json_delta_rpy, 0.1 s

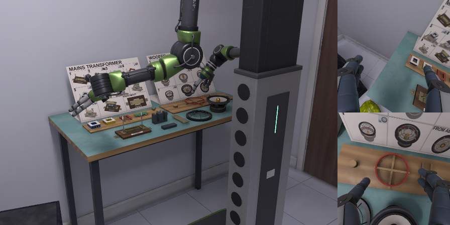R 501 -164 102, 49 2 -87, 24 -96 11, 104, tips 0 -61 146, 12 60 147, -12 60 147. L 347 559 191, 74 27 -61, 41 -91 10, 126, tips 0 75 145, 12 -74 147, -12 -74 147. Base. Camera -975 1011 659, 78 -51 -35, -55 -84 -1

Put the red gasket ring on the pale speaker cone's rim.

{"right": {"position": {"x": 3.8, "y": 0.6, "z": -0.6}, "rotation": {"roll": -0.4, "pitch": -0.5, "yaw": 2.2}}, "left": {"position": {"x": 0.3, "y": 0.0, "z": -0.1}}}
